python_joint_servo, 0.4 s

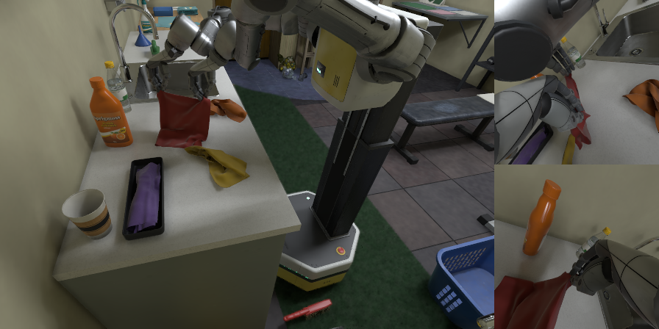R joints 67 54 -64 114 46 -99 100, 682 -218 1083, 1 -1 -100, 86 -51 1, 0, tips 19 50 131, 25 62 135, 6 57 133, -11 57 131. L joints 115 28 -111 120 49 -50 111, 539 -132 1083, 2 -1 -100, -88 47 -2, 0, tips 18 -47 132, 24 -61 135, 6 -59 134, -11 -56 131. Torso joints 786. Base. Camera 641 734 1505, -23 -72 -66, -96 28 3
right.servo_j([1.177, 0.935, -1.124, 1.995, 0.796, -1.733, 1.747])
right.gripper.move(0.000)
right.move_thumb(0.019, 0.050, 0.131)
right.move_index(0.025, 0.062, 0.135)
right.move_middle(0.006, 0.057, 0.133)
right.move_ring(-0.011, 0.057, 0.131)
left.servo_j([2.014, 0.492, -1.945, 2.102, 0.857, -0.878, 1.939])
left.gripper.move(0.000)
left.move_thumb(0.018, -0.047, 0.132)
left.move_index(0.024, -0.061, 0.135)
left.move_middle(0.006, -0.059, 0.134)
left.move_ring(-0.011, -0.056, 0.131)
torso.move(0.786)
base.move(0.000, 0.000, 0.000)

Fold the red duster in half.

right.servo_j([1.270, 0.853, -1.095, 1.910, 0.859, -1.812, 1.749])
right.move_thumb(0.019, 0.056, 0.128)
right.move_index(0.024, 0.054, 0.132)
right.move_ring(-0.011, 0.058, 0.131)
left.servo_j([2.063, 0.625, -1.951, 2.134, 0.929, -0.796, 1.800])
left.move_thumb(0.018, -0.056, 0.128)
left.move_index(0.023, -0.054, 0.132)
left.move_middle(0.006, -0.056, 0.133)
